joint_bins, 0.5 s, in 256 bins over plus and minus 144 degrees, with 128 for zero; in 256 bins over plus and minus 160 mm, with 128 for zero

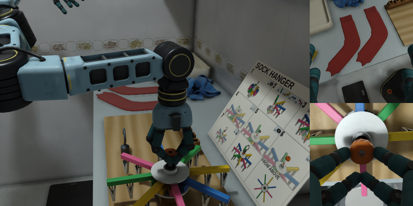R joints 107 111 -105 97 -96 91 -167, 296 -600 952, 1 -1 -100, 90 -44 1, 25, tips 19 -20 131, 19 22 131, -19 4 128, -19 -7 128. L joints 63 69 -17 138 -82 91 -69, 386 182 1204, 55 -41 -73, -67 -73 -9, 112, tips 19 66 131, 19 -66 131, -19 -66 131, -19 66 131. Torso joints 705. Base. Camera -55 -1053 1339, 51 75 -41, 83 -56 0

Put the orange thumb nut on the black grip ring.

129 128 124 128 127 126 128 25 128 128 128 128 128 128 128 128 128 128 128 128 128 128 128 128 128 128 128 255 128 128 128 128 128 128 128 128 128 128 128 128 129 128 128 128
